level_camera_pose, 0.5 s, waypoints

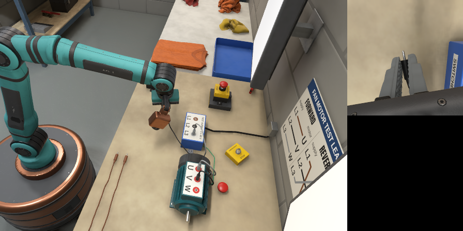R 14 753 719, 7 97 21, 99 -8 6, 11. Camera 837, 5 74 67, 100 -6 0
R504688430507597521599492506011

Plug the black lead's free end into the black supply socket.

R502673425521596480595485527000
